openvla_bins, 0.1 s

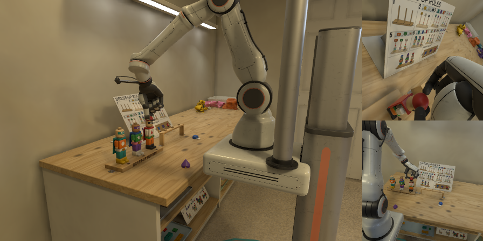R -154 -4 1166, 13 98 13, 7 -14 99, 17, tips 24 39 155, 25 91 155, 9 64 89, -15 61 79, -32 60 72. Base. Camera 415, 0 -98 -21

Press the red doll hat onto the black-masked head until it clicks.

128 126 128 132 128 128 4 128 128 128 128 128 128 128 128 128 128 128 128 128 128 128 128 128 128
